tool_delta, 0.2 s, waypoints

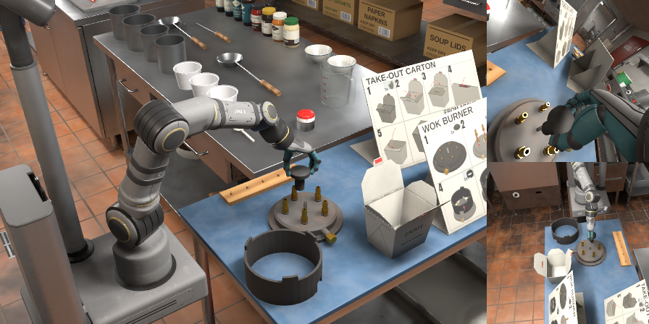R 102 860 1252, -2 100 0, 97 2 23, 48, tips 13 10 105, 20 71 106, 6 70 105. Base. Camera 1906, -3 55 83, 100 5 0

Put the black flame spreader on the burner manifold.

R497515532498499517485t501513499i499494500m500493499 B500500500
